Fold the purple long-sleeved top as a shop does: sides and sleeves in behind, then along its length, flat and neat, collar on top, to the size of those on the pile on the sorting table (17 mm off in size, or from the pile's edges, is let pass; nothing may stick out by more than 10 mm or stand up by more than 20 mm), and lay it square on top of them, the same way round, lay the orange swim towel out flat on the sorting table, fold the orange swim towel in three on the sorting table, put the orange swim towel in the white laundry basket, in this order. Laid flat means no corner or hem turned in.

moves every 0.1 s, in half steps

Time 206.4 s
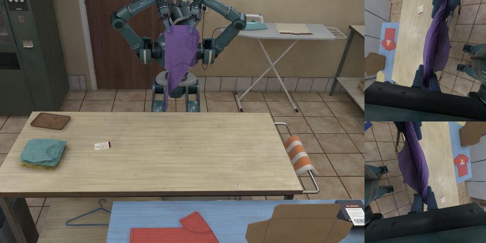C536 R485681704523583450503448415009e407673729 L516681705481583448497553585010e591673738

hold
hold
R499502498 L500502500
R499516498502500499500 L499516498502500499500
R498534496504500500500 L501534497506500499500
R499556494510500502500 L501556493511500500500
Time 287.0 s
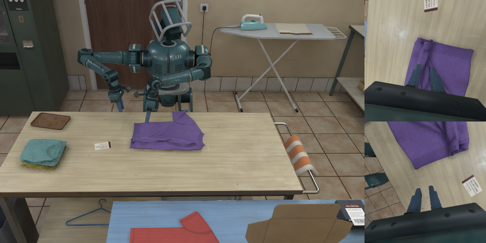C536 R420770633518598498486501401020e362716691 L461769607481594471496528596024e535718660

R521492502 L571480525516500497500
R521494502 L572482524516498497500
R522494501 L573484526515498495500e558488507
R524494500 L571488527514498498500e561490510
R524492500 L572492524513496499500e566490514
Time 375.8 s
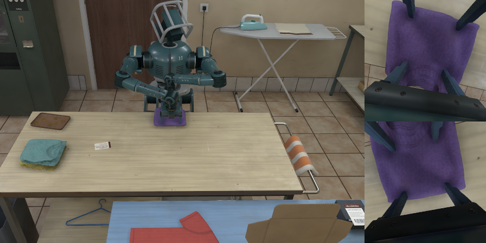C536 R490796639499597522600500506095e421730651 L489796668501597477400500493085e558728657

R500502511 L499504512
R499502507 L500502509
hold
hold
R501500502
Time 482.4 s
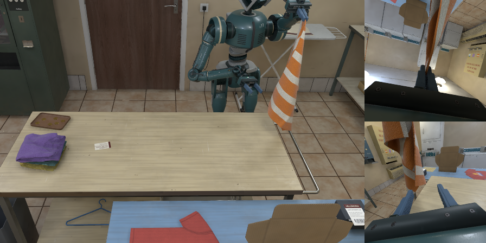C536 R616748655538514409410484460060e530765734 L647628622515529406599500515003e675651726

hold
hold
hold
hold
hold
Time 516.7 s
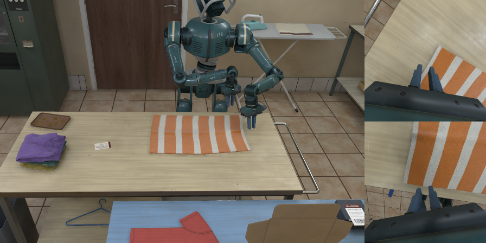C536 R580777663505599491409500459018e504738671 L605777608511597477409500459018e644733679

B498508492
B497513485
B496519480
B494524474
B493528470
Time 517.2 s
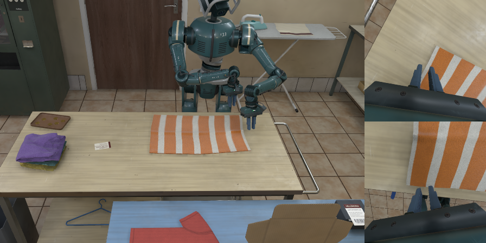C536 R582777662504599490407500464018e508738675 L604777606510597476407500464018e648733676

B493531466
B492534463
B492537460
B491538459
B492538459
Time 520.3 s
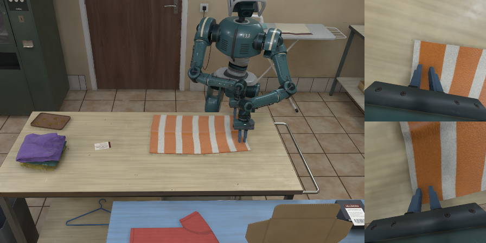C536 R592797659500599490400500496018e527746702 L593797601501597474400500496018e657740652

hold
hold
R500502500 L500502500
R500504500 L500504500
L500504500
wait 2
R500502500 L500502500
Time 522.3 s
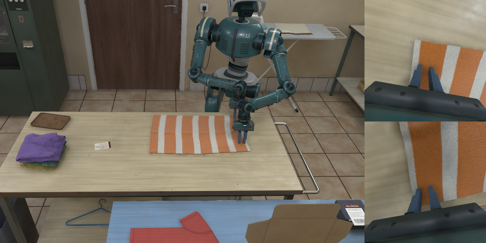C536 R592799658501599490400500496018e528746702 L593798599501597474400500496018e656739652

R500502496 L498502481
R500502496 L498502481
R500502496 L497502484
R500502496 L499502487
hold
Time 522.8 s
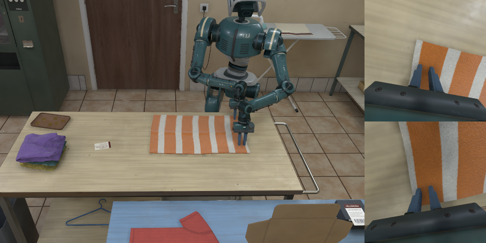C536 R592799658501599490400500496018e528746702 L592798595501597474400500496018e654738651

R499500498 L500500496
R499488498 L499488498
R501472497 L502472499
R511454500 L513454499e519492498
R523446503 L522446501
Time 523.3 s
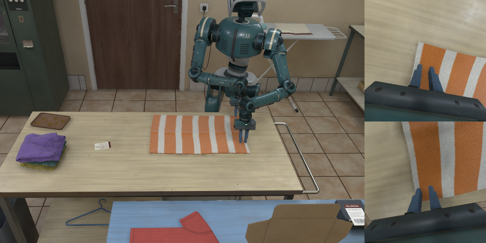C536 R594792657501599490400500496018e528744700 L594791595501597474400500496018e655737650

R527450501 L525450502
R521462502e517480484 L520462500
R511478500 L511480500
hold
R500500500 L500500500
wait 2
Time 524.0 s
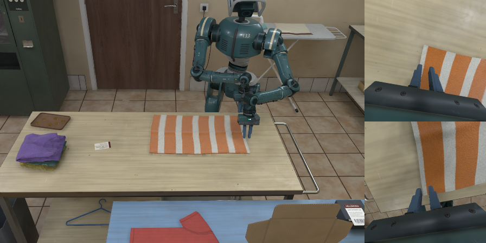C536 R597785658501599490400500496018e531741697 L597785595501597474400500496018e660734649

hold
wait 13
R502506499501502502516 L503506497501500502516
R505512496501504502500 L505512491499500503500
R506520495500506504500 L508522488500500504500
R507526492500510504500 L508528488500500504500
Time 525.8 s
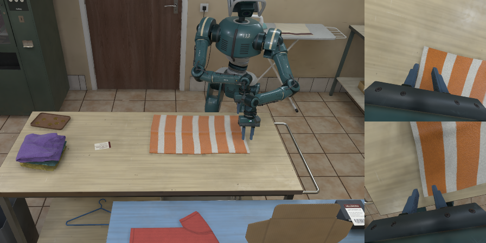C536 R598787657499599490400498499034e533741697 L598787594500597474400498496034e660735650

R506532495500510504500 L506530489500500504500
R505534496500510504500 L504532489500500504500
R501534497500508504500 L502534495500500504500
R499532498 L499534498
R500528500 L498528501
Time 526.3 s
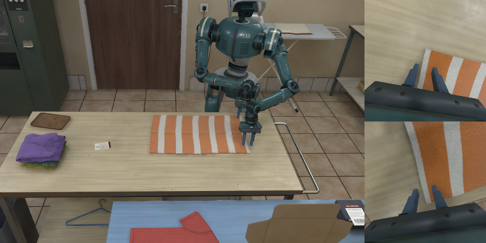C536 R599795656494599490400495506034e537743699 L599795592496597474400495496034e660738651

R500520500 L498520501
R500510500 L500510500
hold
hold
R500502500 L500502500
R500504500 L500504500
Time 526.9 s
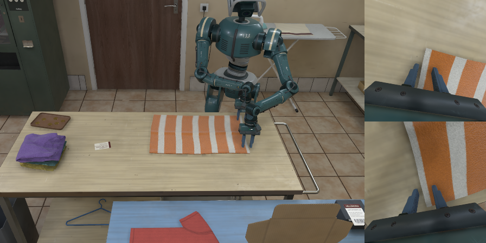C536 R599799656494599490400495506034e538744699 L599798592496597474400495496034e660738652

hold
L500504500
hold
hold
R497502499500502500492 L497504499500500500492
R495502498 L496504500
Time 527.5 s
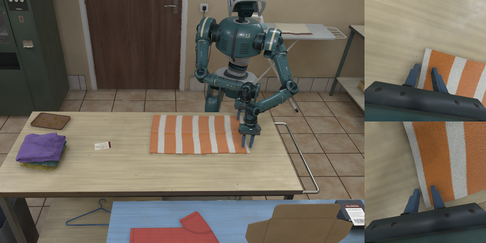C536 R598799656494599490400494507026e538744699 L598798592496596474400494496028e660739652

R491502500500500500492 L491504500
R487502499 L488504499500500500492
R486502498500500500492 L485504500
R486502498 L488504499499500498492
R490504498500500500494
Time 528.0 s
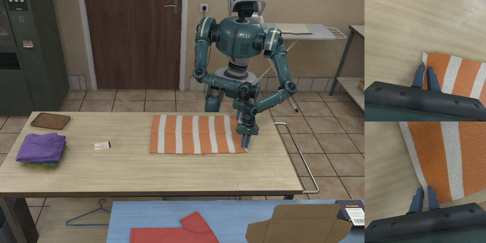C536 R596799656494599490400495506014e535745700 L596798592495596473400494496011e657739651

L498504501502500499496
R497504499500500500497
L500506500502500499497
hold
L500504500500500500500
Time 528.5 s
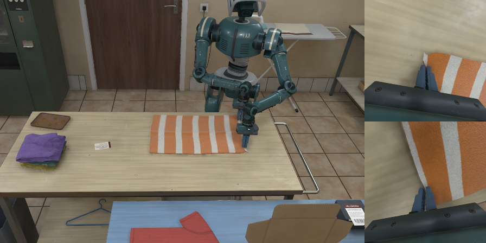C536 R596798656494599490400495506006e535745700 L595798592496596474400495496002e657738651

R497506499500500500497
hold
R499508498
hold
R499498498502500499500 L499494498
R497486497501498497500 L499482498499500498500
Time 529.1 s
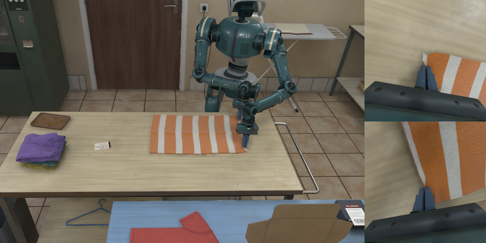C536 R595797656494599490400495506003e534744700 L595797592496596474400495496002e657738651

R495472498500496496500 L499466498498500496500
R493456499500494496500 L496454500498500495500
R488450499499492494497e474480490 L494450501497500493500
R487452499500492491500 L491452500496500491500
R481454497501492488500 L487454499497500488500e478486490
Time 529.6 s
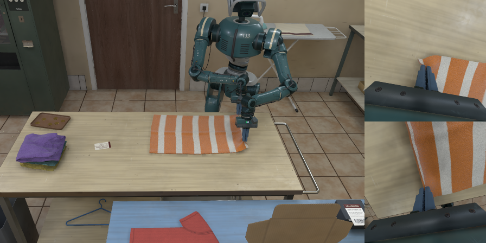C536 R593786656501599490400501500003e529741698 L594786592502596471400501496002e656734649

R481456497501492488500 L485456500497500488500
R481464497500494491500 L487464499498500490500
R487476499500496496500 L489474500
R493488499 L496488500498500496500
L499496498499500498500
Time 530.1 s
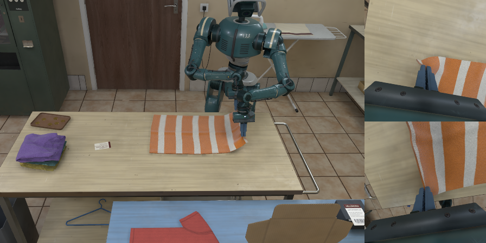C536 R589779655507599490400506496003e523739698 L591779592508595469400507496002e651731647

hold
R500500500499500498500
hold
hold
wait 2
B501497500
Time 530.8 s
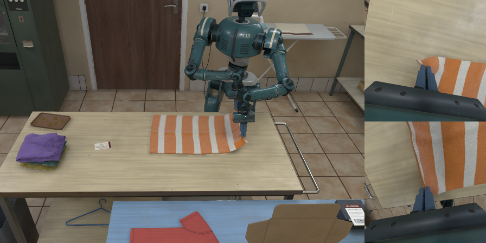C536 R589779655507599490400507496003e522739699 L591779591508595469400507496002e651731647

B503492500
L498500501 B506487500
B509482500
B511477500
B513473500
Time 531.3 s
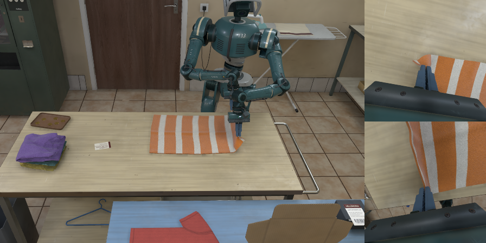C536 R581779655507599490400507496003e514739698 L583779591508595469400507496002e643731646

B514469499
B515466499
B516464500
B518463500
B518462500
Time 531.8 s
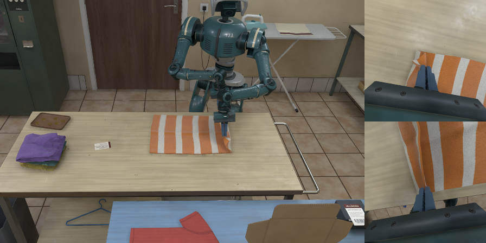C536 R564779655507599490400507496003e494739698 L565779591508595469400507496002e623731646

B518462499
B517463499
B516465500
B515468500
B514471500
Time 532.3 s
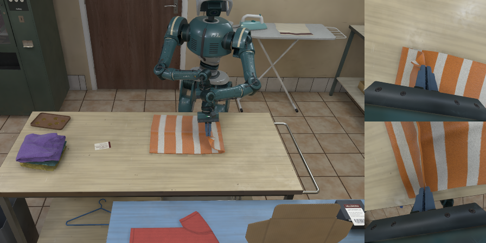C536 R542779654508599490400507496003e473740697 L544779590508595469400507496002e602731645

B512474499
B510478500
B507483500
B505489500
B503494500
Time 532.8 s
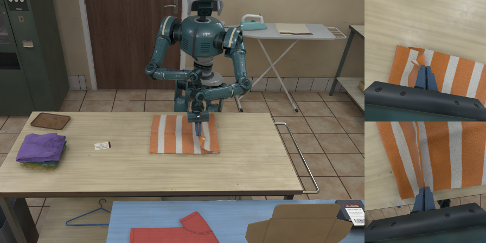C536 R528779654508599490400507497003e462740697 L530779590508595469400507496002e590731645

hold
hold
hold
hold
hold
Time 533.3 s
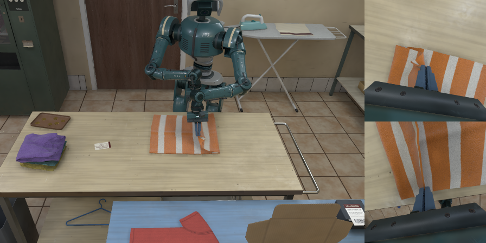C536 R528779653507599490400507496003e461739697 L530779590508595469400507496002e590731645

R497502499500500496500 L497502499500500496500
R493506499500500489500 L493506499500500489500
R488512499502500484500 L488510499499500483500
R487516499502500479500 L484514498499500478500
R487520499501500478500 L484518498500500476500
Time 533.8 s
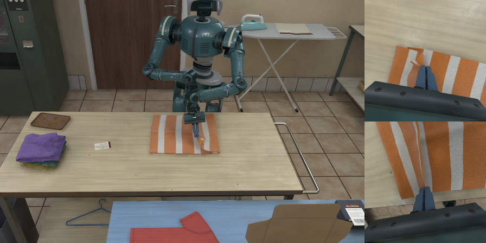C536 R526781653516598490401515497003e457742701 L528780590516594469401515496002e582730644

R487520499500500476500 L484522498500500476500
R486522498500500476500 L484522498498500477500e443482500
R486524498500500476500 L486522498498500477500
R486526498501500478500 L486524498500500476500
R486528498501500478500 L485528500503500477500
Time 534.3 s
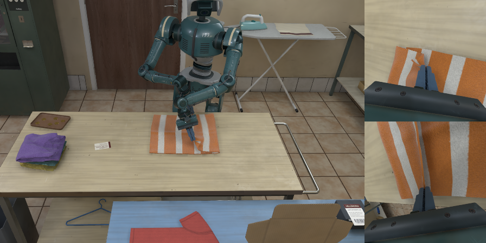C536 R523787653536593491407536497003e449749710 L524786589536588469407536496002e566727645

R486530498502500475500 L484530498501502478500e415488525
R488530499500500476500 L486530498501502478500
R491526500501500482500 L487524495499500483500
R494518501501500487500 L492518501499500487500
R495510498 L499508503e437494541
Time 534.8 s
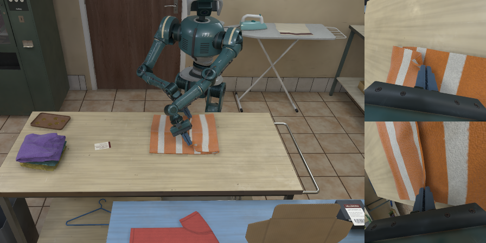C536 R520794653554584491416554497003e446753717 L520793589552580469416553497002e541725656

Le473498519
hold
L502500499499500498500
hold
hold
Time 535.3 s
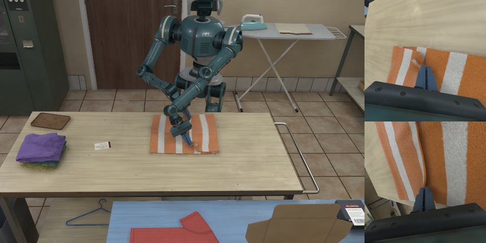C536 R519795653554584491416554497003e446753718 L520794589553579469416555497002e538724659

hold
hold
R500496500499500503515 L499498498500500504515e536512477
R500494500501500506500 L502494499501500508500e568520461
R500496500500500509500 L507496501502500510500e566518461
R500500500500500511500 L503500501500500509500
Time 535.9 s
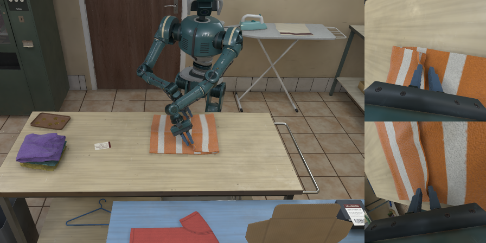C536 R520794652551586491414551497018e446752717 L521793589549582469414551497017e548727653

R494502501500500511500 L496500500499498512500
R491502500499500512500 L491502500499500513500
R485502500499500518500 L486502498501500517500e527496486
R480500500499500522500 L479502498500500520500e527494486
R476498500500500524500 L475498498499500522500
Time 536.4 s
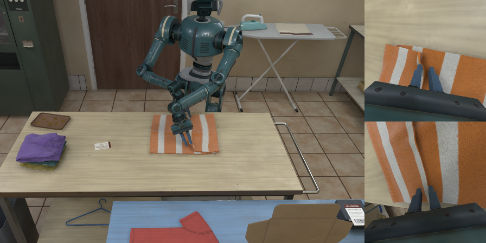C536 R516794653538592491408538497018e446750714 L518793588538587469408539497017e555727649

R473498499500500524500 L471498500498500525500
R473496499500500524500 L472496497498500525500
R473492499497500523500 L473492499500500524500
R476482500498500521500 L475482503501500522500
R478472501499500518500 L480474505502500519500
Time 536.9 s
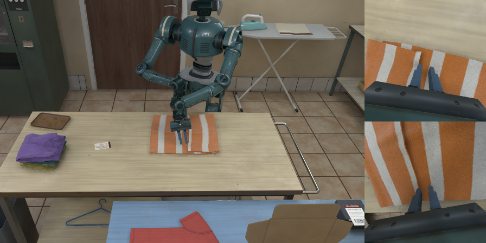C536 R509792652518598490402518496018e446746710 L511791588518593468402518496017e562728647

R486464502500500515500 L485468507501500517500
R491466504499500513500 L492468506501500513500
R496472502500500511500 L495472504501500508500
R498480501501500506500 L497480503501500506500
R498488501
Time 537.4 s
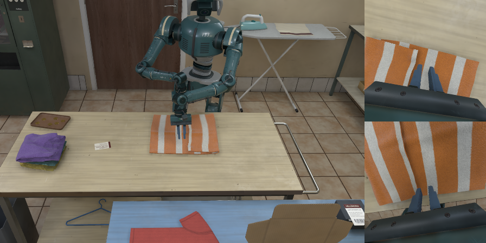C536 R507784653508599490400508496018e446742706 L508784590508595469400508496017e568727645

L500498500
hold
hold
B500499500
B502496500
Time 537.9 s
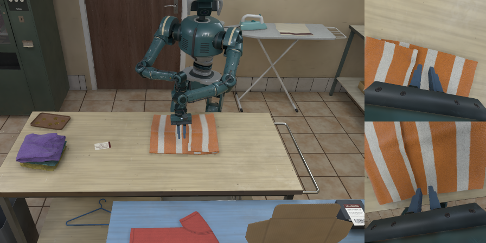C536 R507784653508599490400507496018e446742706 L508784590508595469400507496017e568727645

B505491500
B509484500
B512477500
B514472500
B516468500
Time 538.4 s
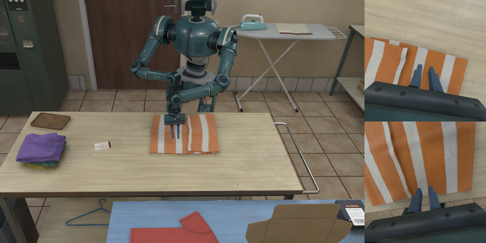C536 R497784652508599490400507496018e436742705 L498784589508595469400507496017e558727644

B517466500
L500500500 B518464500
B518465500
B517467500
B515471500
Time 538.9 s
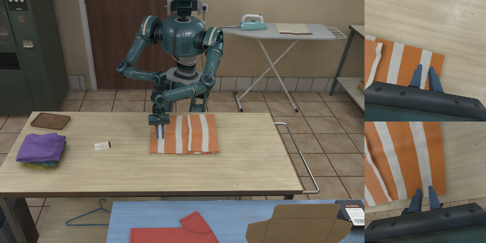C536 R476784651508599490400508496018e415742704 L477784588508595469400507496017e538727643

B513475500
B510481500
B507487500
hold
hold
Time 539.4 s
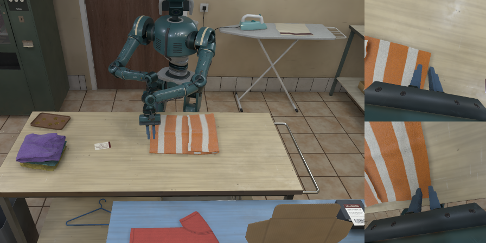C536 R466784650508599490400508496018e405742703 L467784587508595469400507496017e527727642

hold
hold
hold
R497504503500500500517 L498504496500500500517
R497510508500502500500 L498510495
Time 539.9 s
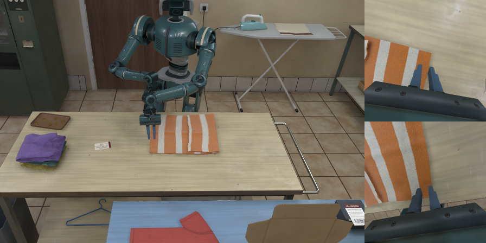C536 R466784650508599490400508496020e405742703 L468784587508595469400507496019e528727642

R495518513 L494516492501500502500
R494524516501504502500 L493522490
R494528516 L492524488
R495530513499504503500 L493526490501500502500
R495530509499504503500 L497528493
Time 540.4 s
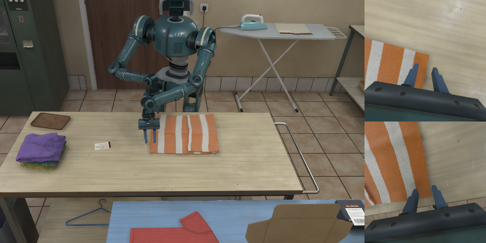C536 R465790654506599490400506499035e404745706 L466789584507595470400506496034e523728643

R497530508501504502500 L498530495503500501500
R498530505 L498532496
R498530501500502500500 L499530498
R500526500 L499526503
R500518500 L500518500
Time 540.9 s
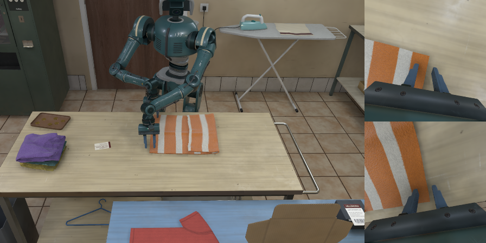C536 R464798655505599490400505502035e404748709 L466797584507596471400506496034e519729645

R500510500
L500502500
hold
R500500500
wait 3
L502500499
R502502499
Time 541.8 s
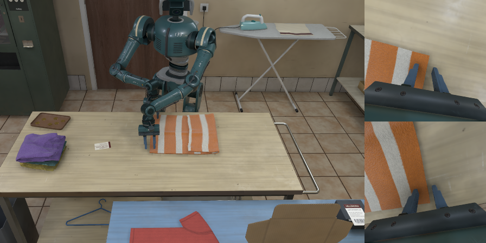C536 R464799655505599490400505502035e405748709 L466798584507595471400506496034e519730646

hold
hold
R500500500
R500502500 L500502500
R500504500
R500506500 L500502500
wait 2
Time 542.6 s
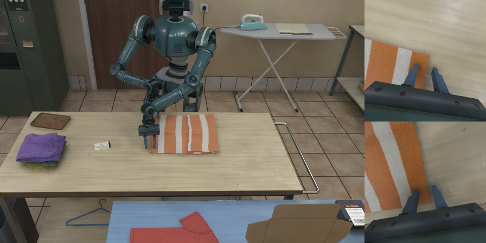C536 R465799655505599490400506501034e405748709 L466798584507595471400506496034e519730646

R502504499500500500492 L503502501501500502492
R506504499 L506502499
R511504500 L511502500500500500492
R512506501501500502492 L513502501500500500492
R512506501 L513502501500500500492
